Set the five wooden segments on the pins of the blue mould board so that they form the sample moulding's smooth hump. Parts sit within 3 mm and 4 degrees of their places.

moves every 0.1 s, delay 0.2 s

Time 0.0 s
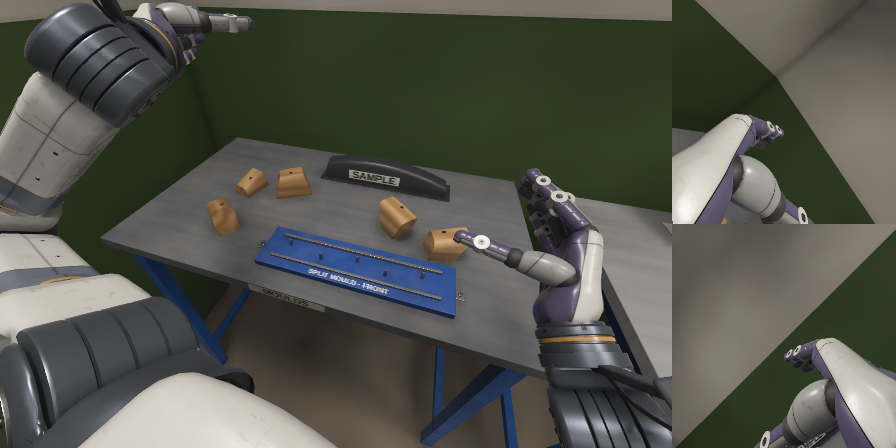C543 R550551311443485581579463549096t515488623i521606624m504606625r487607622l472604602e582631212 L458511369559501581581501441096t515512623i521394624m504394625r487393622l472396602e388565313

hold
R500498500 L500498500
R500494500e500494500 L500494500e500494500
R500487500e500487499 L500487500e500487500
R500480500e500480499 L500480500e500480500
R500475500e501477502 L500475499e500476501
R500471500e502475505 L500472500e501473502
R500472500e502475505 L500473500e501473502
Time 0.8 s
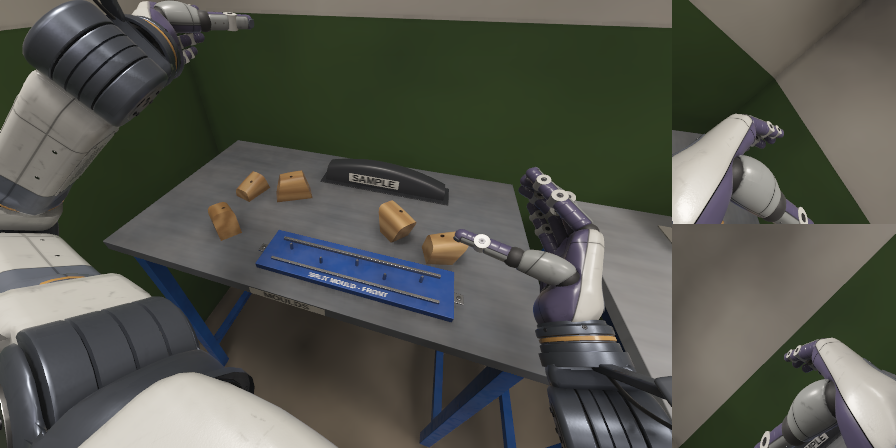C543 R550551311443485581579463549096t515488623i521606624m504606625r487607622l472604602e582631213 L458511369559501581581501441096t515512623i521394624m504394625r487393622l472396602e388564313

R500476500e500477501 L500477501e500477501
R500479500e499478498 L500479500e500478500
R500477499e500477500 L500476500e500477500
R500478500e500478500 L500477500e500477500
R500478500e500478500 L500478500e500478500
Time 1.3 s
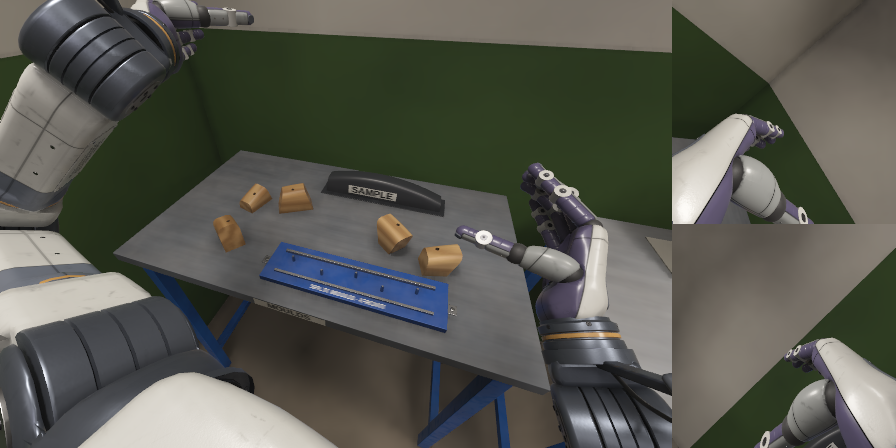C543 R550549311443485581579463549096t515488623i521606624m504606625r487607622l472604602e583630214 L458510369559501581581501441096t515512623i521394624m504394625r487393622l472396602e388563314

R500478500e499478499 L500479500e500479500
R500478500e499478499 L499478500e500478499
R500478500e500478499 L500478500e500478499
R500477500e500477500 L500477500e500477500
R500478500e500477499 L500478500e500477500
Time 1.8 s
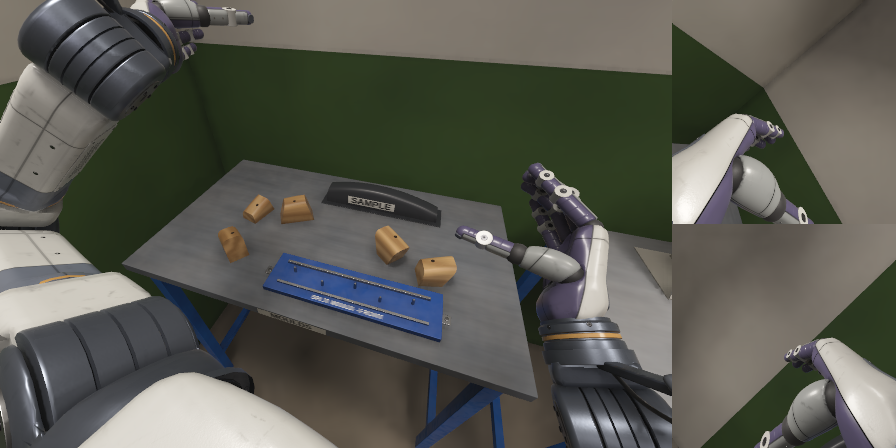C543 R550549311443485581579463549096t515488623i521606624m504606625r487607622l472604602e583630214 L458510369559501581581501441096t515512623i521394624m504394625r487393622l472396602e388563314

R500479500e499478498 L500478500e500478499
R500482500e498479495 L500482500e499480498
R500487500e498484494 L500487500e499486497
hold
hold
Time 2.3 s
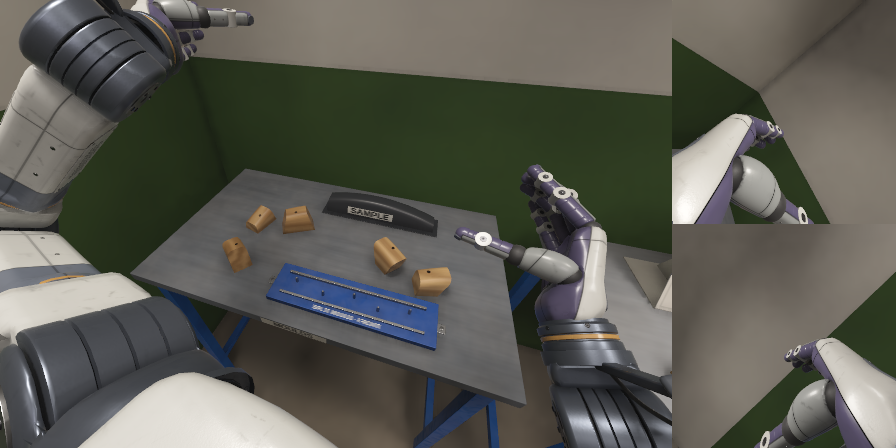C543 R550551311443485581579463549096t515488623i521606624m504606625r487607622l472604602e582630213 L458511369559501581581501441096t515512623i521394624m504394625r487393622l472396602e388564313

hold
hold
hold
hold
L500500500
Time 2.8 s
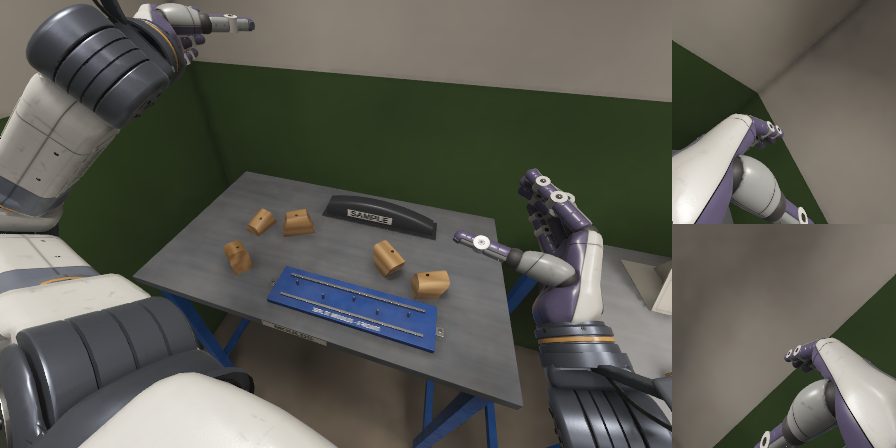C543 R550551311443485581579463549096t515488623i521606624m504606625r487607622l472604602e582631212 L458511369559501581581501441096t515512623i521394624m504394625r487393622l472396602e388565313

L501505503498501502500
L503514507495503506500
L504524512491505510500
L506535516488507514500
L508545519486511516500e500518493
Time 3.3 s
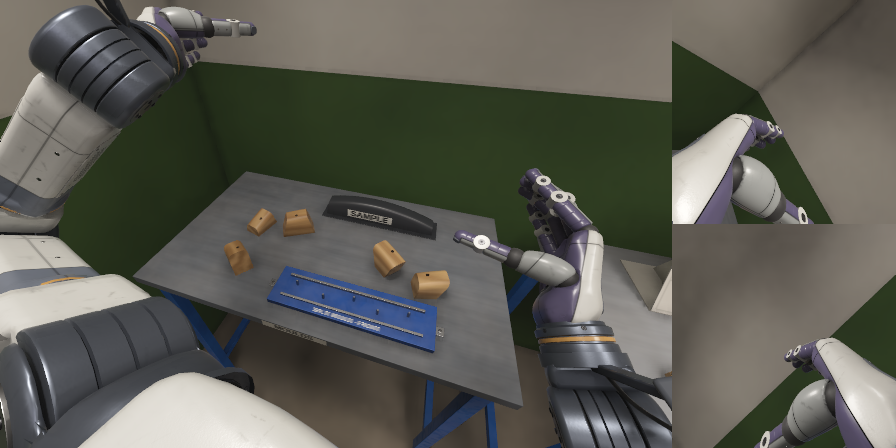C543 R550551311443485581579463549096t515488623i521606624m504606625r487607622l472604602e582631212 L459515371561507579579503439096t515512623i521394624m504394625r487393622l472396602e387566312

L511555519484515518500e501523492
L513561517483518519500e500527491
L516568513483522519500e502526490
L519571507484526517500e502529488
L522571502486528513500e505532488
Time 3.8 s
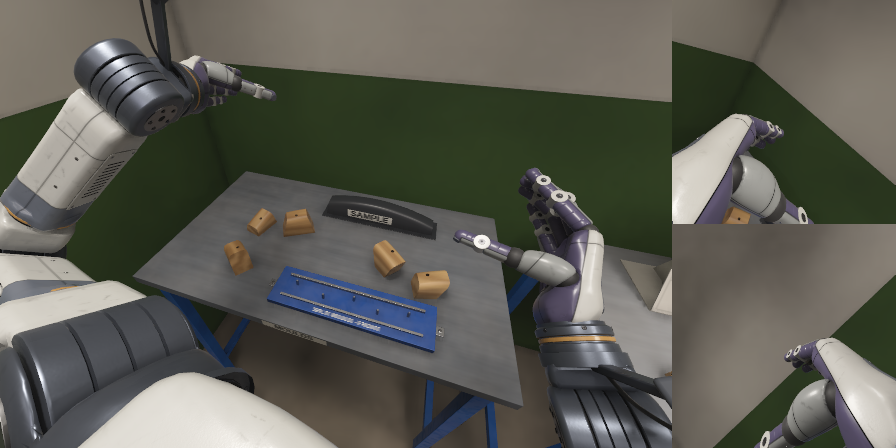C543 R550551311443485581579463549096t515488623i521606624m504606625r487607622l472604602e582631212 L464538378569540561564506424096t515512623i521394624m504394625r487393622l472396602e387574308

L524569497489530510500e506531487
L526565492492530506500e508531487
L527560488495530503500e508530487
L527553486497528499500e510529489
L527547486499525497500e511527490
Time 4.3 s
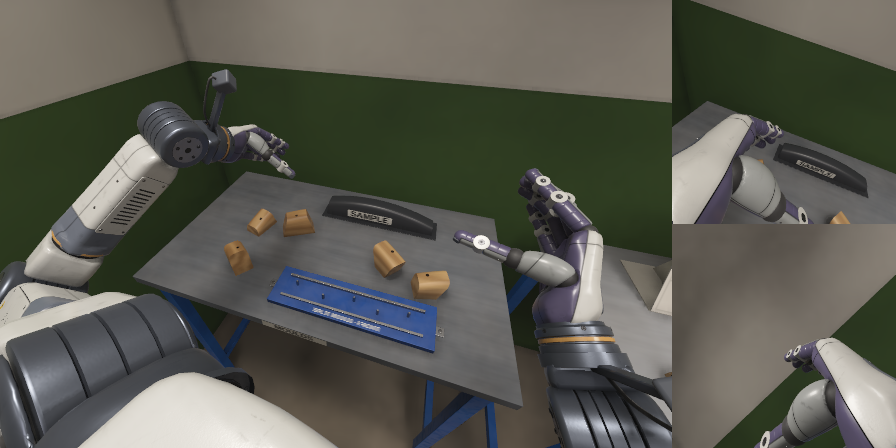C543 R550551311443485581579463549096t515488623i521606624m504606625r487607622l472604602e582631212 L475574377575565514520497402096t515512623i521394624m504394625r487393622l472396602e390589302

L525539487501521495500e512524491
L523532487502517494500e511521491
L519526489502513494500
L515519491502510495500
L510512494502506497500
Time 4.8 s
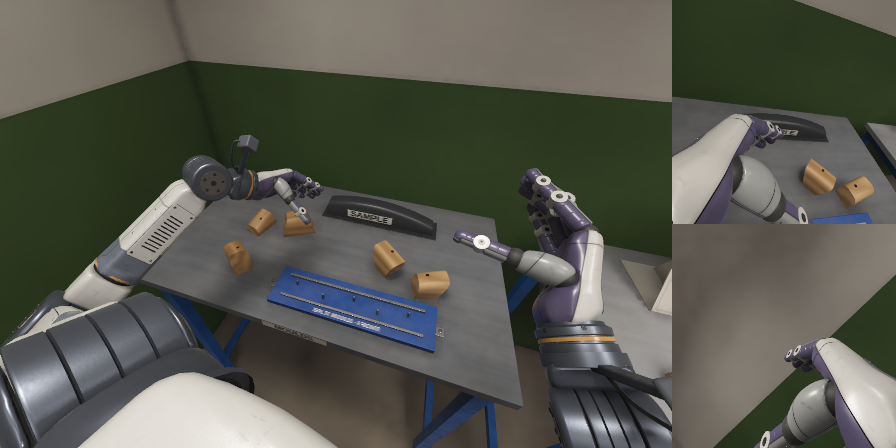C543 R550551311443485581579463549096t515488623i521606624m504606625r487607622l472604602e582631212 L489597368577560480477497403096t515512623i521394624m504394625r487393622l472396602e396603297

L506506497501503498500
hold
hold
hold
B500503500
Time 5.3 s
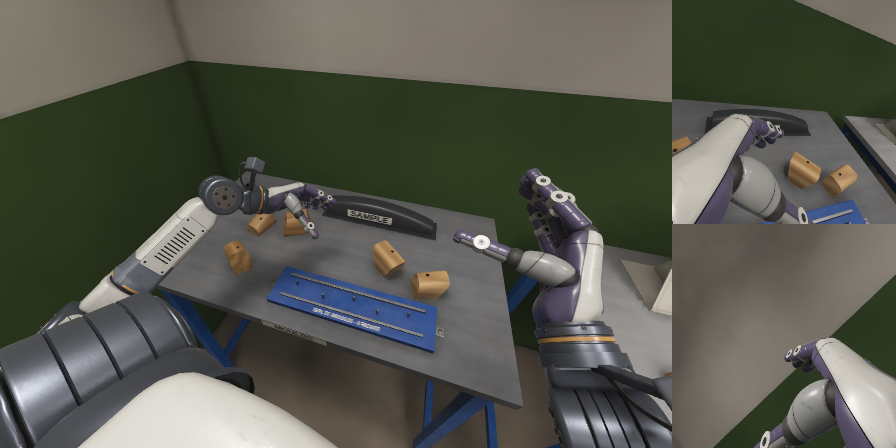C543 R550551311443485581579463549096t515488623i521606624m504606625r487607622l472604602e582631212 L493602366578557475470500405096t515512623i521394624m504394625r487393622l472396602e397606296

B500514500
B500530500
B500543500
B500546500
B500538500
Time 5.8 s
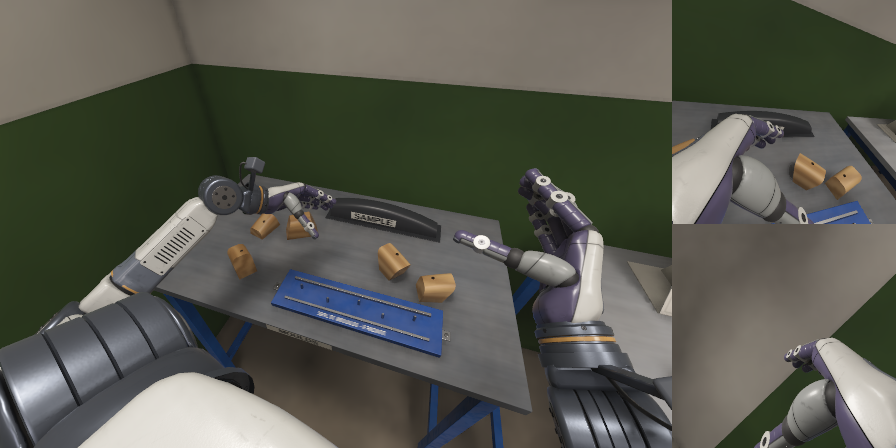C542 R550551312443485580579463549096t515488623i521606624m504606625r487607622l472604602e582631212 L493601366578558476470500405096t515512623i521394624m504394625r487393622l472396602e397606296

B500522500
hold
L507497494
hold
hold
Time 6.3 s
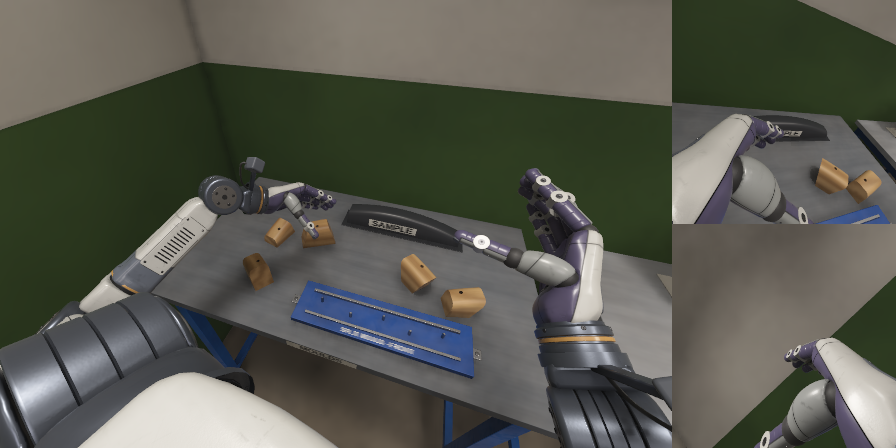C543 R550551311443485581579463549096t515488623i521606624m504606625r487607622l472604602e582631213 L493601366578557475470500405096t515512623i521394624m504394625r487393622l472396602e397606296

hold
hold
hold
hold
hold
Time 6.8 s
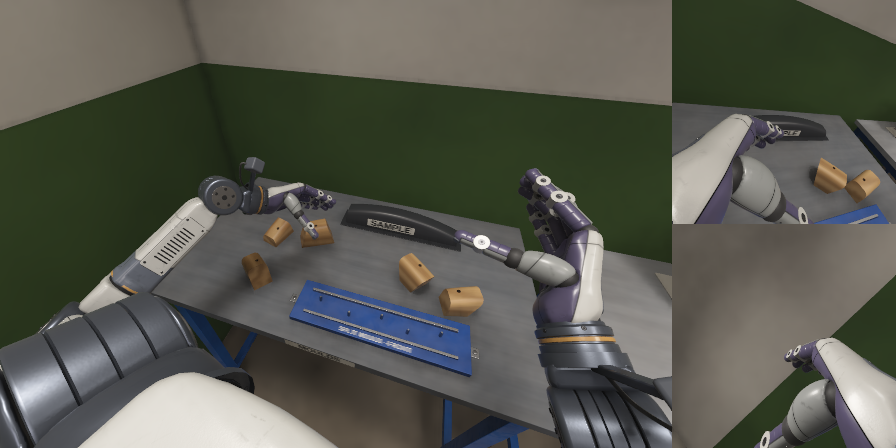C543 R550551311443486581579463549096t515488623i521606624m504606625r487607622l472604602e583631212 L493602366578557475470500405096t515512623i521394624m504394625r487393622l472396602e398606296

hold
R499499501t500501500i500499500m500499500r500499500l500499500 L498501502t500499500i500501500m500501500r500501500l500501500
R502491500t500510501i500490501m500489500r500489500l500492504 L496505507500498500500t500490501i500510501m500511500r500511500l500508504
R507482499498500500500t500512503i500493502m500494500r500492500l500495503 L494511513500495500500t500488503i500507502m500506500r500508500l500505503
R521476498495501499500t500506501i500495501r500497500l500500501 L489519522500492500500t500494501i500505501r500503500l500500501
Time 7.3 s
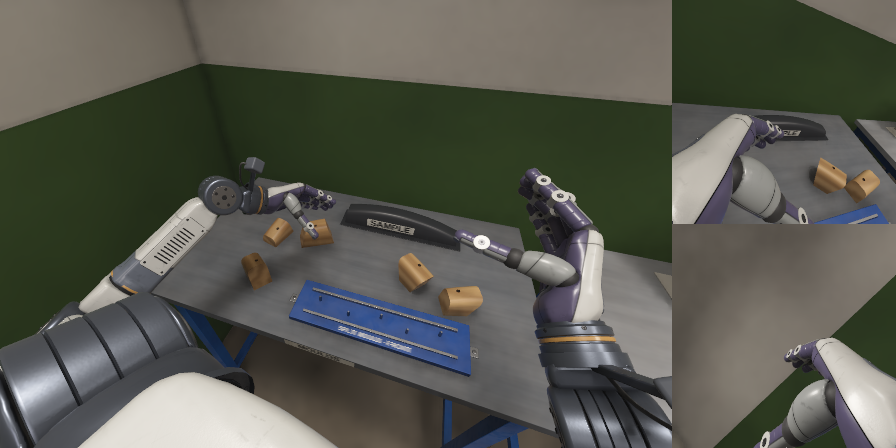C543 R550550311443486581579463549096t515491624i521602625m504603625r487603622l472602604e583630213 L493602367578557476471500404096t515509624i521398625m504397625r488397622l472398604e398606296

R535478497491502499500t500507501i500496500m500499500r500498500l500498501 L485525530500489500500t500493501i500504500m500501500r500503500l500502501
R549487492488502498500t501522500i500488501m500494500r500497500e561460486 L481530537500486500500t500478500i500512501m500506500r500503500
R555498487486502498500t500501500i500501500m500499500l500498501e560458464 L481532539500485500500t500499500i500499500m500502500l500502501
R558507482486502498500t500513499i500494500m500494500e553459445 L480533540500485500500t500487499i500506500m500506500
R556513479486503498500t499488499i500504499m500499500e541461437 L480533540501485500500t500512499i500496499m500501500
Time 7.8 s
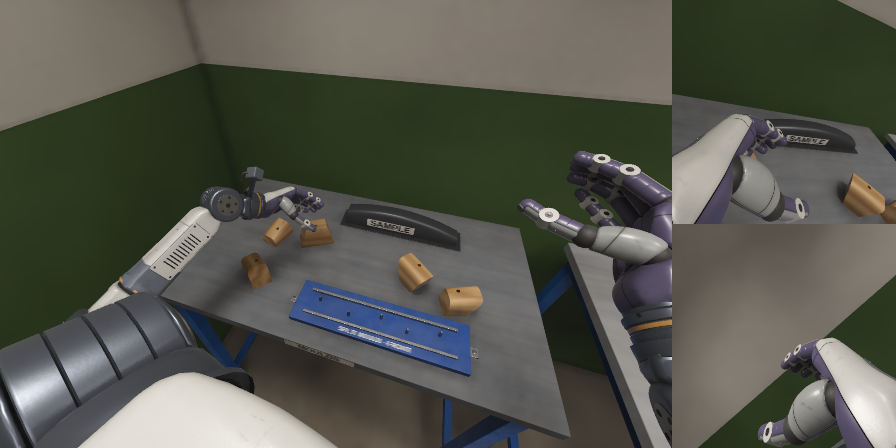C543 R565543309444497583579468552068t515510626i521590627m504596625r488596622l472596607e600619216 L486613380581557489487499401068t515490626i521410627m504404625r488404622l472404607e399609294

R553518477486503498500i500503499e530461430 L480531539501485500500m500499500
R549521476486502498500t500488499m500502500e521458428 L482529536500486500500t500512499i500495499m500498500
R547523473486502499500e513454426 L485524529500489501500
R546525471487502499500e506448426 L488519523500491501500
R543526470488502498500e499443431 L492513516500493500500
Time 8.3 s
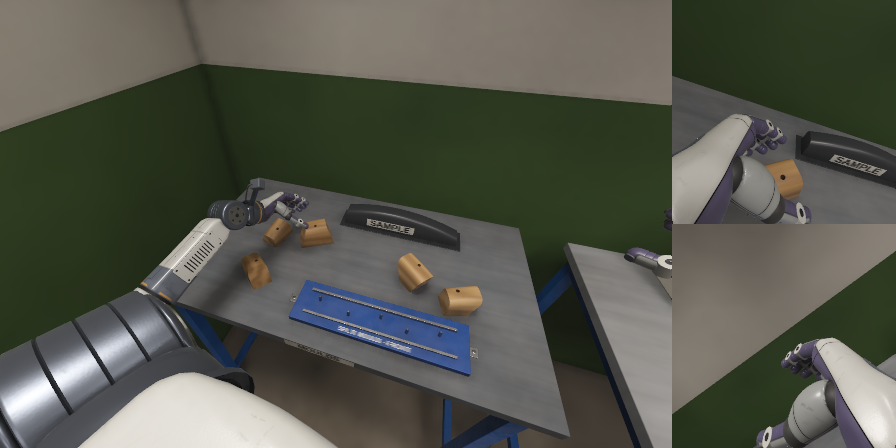C543 R591551298448519583580479556081t515499625i521595626m504595625r488596622l472596606e619599185 L477628400582557509511500401081t515501625i521405626m504405625r488404622l472404606e406614296

R541526470488502498500 L494509511500495500500
R533523474490502499500e491443453 L497505507
R525519479492501499500e489470470
R521519482493501499500e487503483 L500501501500499500500
R523521481493501499500e485523487
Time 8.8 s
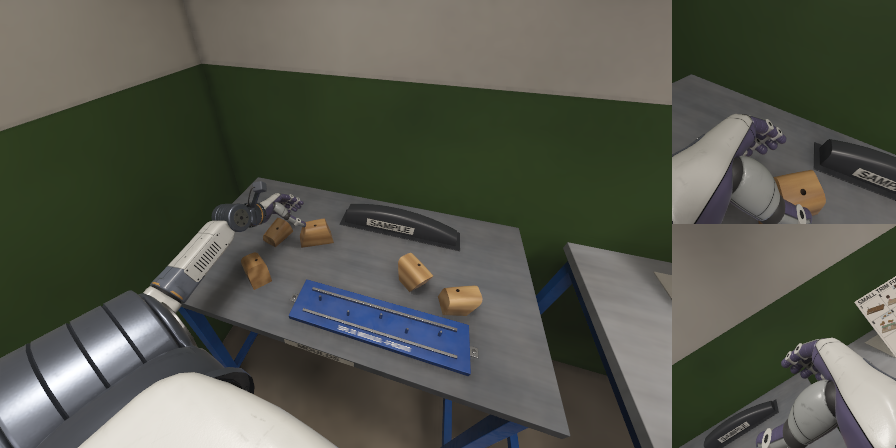C543 R612565284451536579582489556082t515499625i521595626m504595625r488596622l472596606e617569151 L474633407581557515519500402082t515501625i521405625m504405625r488404622l472404606e410616299

R528527474491502499500
R531533467490502498500 L500500500
R531537464490502498500
R528539466491501499500
R524540470491501499500
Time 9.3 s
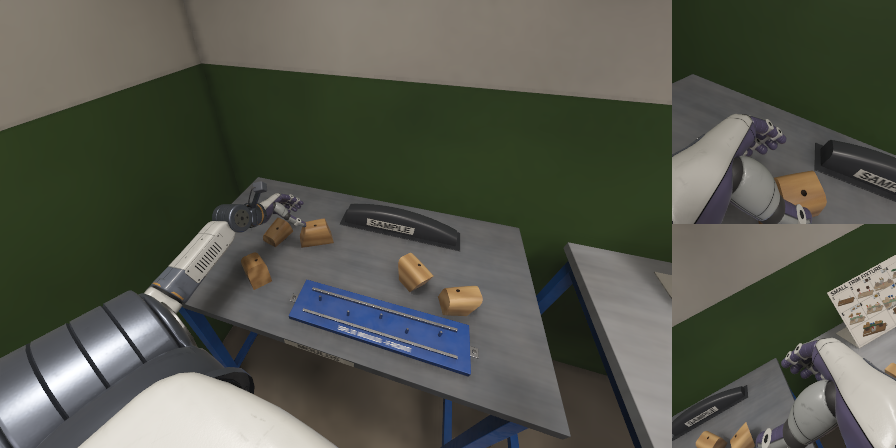C543 R624577272454547575583494555082t515499625i521595626m504595625r488596622l472596606e609580145 L473633407581557516520500402082t515501625i521405625m504405625r488404622l472404606e409616298

R519539474492501499500
R513535480494501499500
R509529487
R504522494e493504497
R502517497499500500500
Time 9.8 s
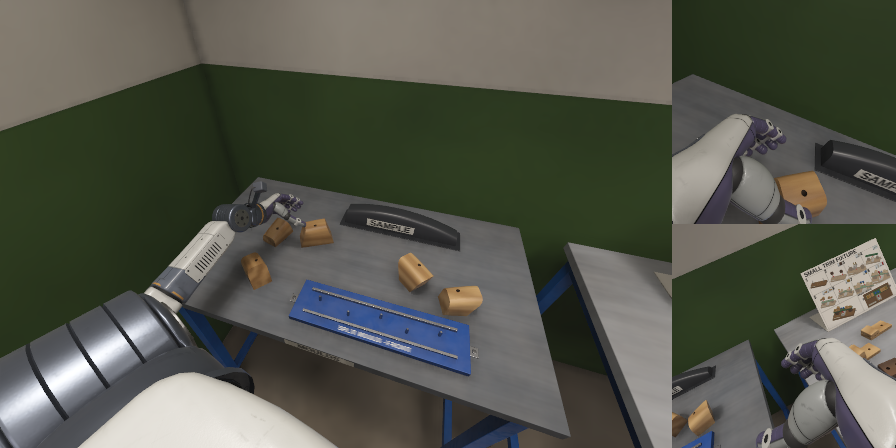C543 R634596258456556570584500554082t515499625i521595626m504595625r488596622l472596606e598591140 L473633407581557516520500402082t515501625i521405625m504405625r488404622l472404606e410616298

hold
R500503500
hold
hold
L505506500
L511512501
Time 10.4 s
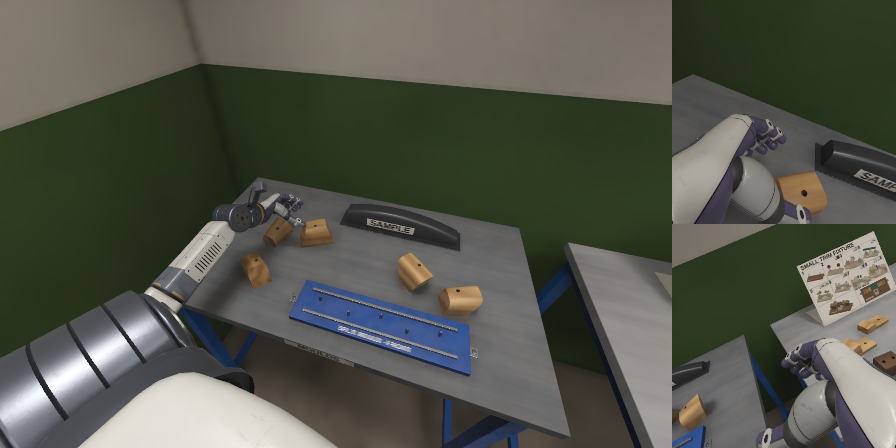C543 R635601257456557569584500554082t515499625i521595626m504595625r488596622l472596606e596592139 L473633407581557516520500402082t515501625i521405625m504405625r488404622l472404606e410616298

L517520502
L520524503
L519526503
L515524502t500495500i500506500m500506500r500506500l500505502
L510520501t500489500i500512500m500512500r500512500l500511503
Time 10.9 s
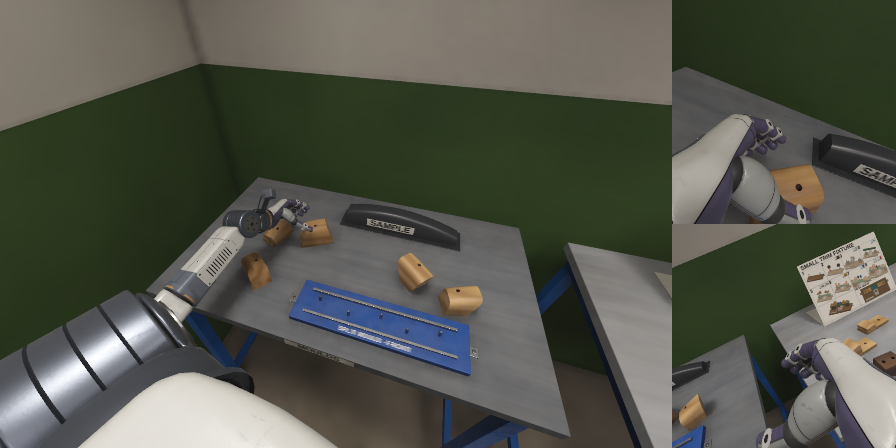C543 R634601257456557569584500554082t515499625i521595626m504595625r488596622l472596606e596592139 L480641408581557516519500402082t515501625i521405625m504405625r488404622l472404606e416620299

L506517500500500501500t500489500i500512500m500512500r500512500l500511502
L502513501t500490500i500512500m500512500r500512500
L501510500t500491500i500505500m500505500r500505500l500505500
L500506500t500502500i500501500m500501500r500506500l500506500
Lt500488498i500506499m500502499
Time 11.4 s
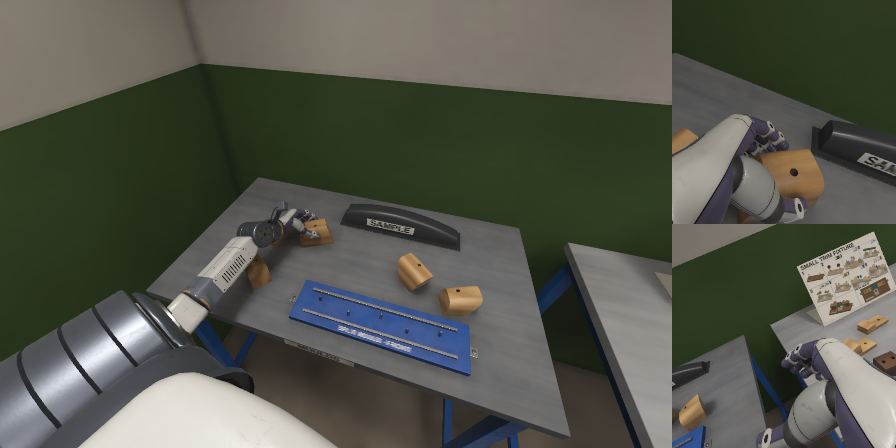C543 R635601257456557569584500554082t515499625i521595626m504595625r488596622l472596606e596592139 L484650408580558516519500402054t515489625i521420625m504420625r488420622l472416609e419622299

Lt501472495i500515498m500507498l500503500
Lt503461490i499520496m500510498r500505499
Lr500506499l500503500
Lt502462490i499522496m500512498
Lt501465491i500521496r500505499
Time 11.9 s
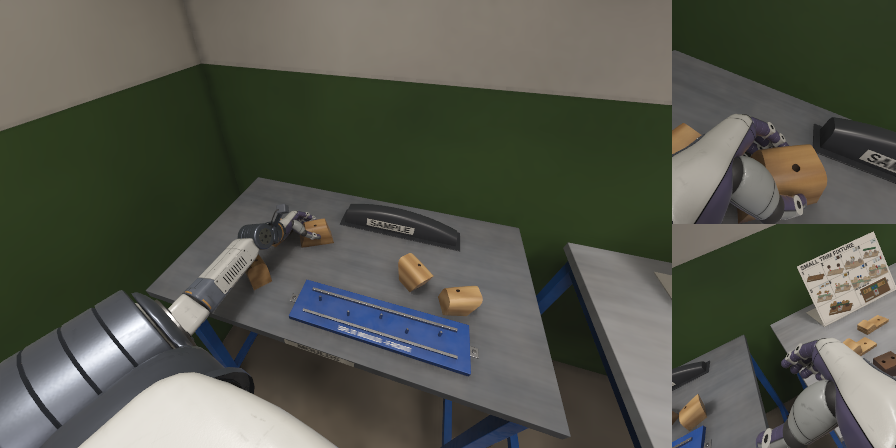C543 R634601257456557569584500554082t515499625i521595626m504595625r488596622l472596606e596592139 L484651408580558516519500402050t516487624i521422625m504421625r488421622l472421609e420623299

L500496500t500471494i500517497m500509498r500504499l501503500
L500487498t500477496i500513498m500507499r500503500l501502500
L504478491500503500500t499483498i500510499m501505500r501502500
L509473478500506500500t499487498i500508499m501504499
L515474463500509499500t499489499i500506500r500501500l500501500
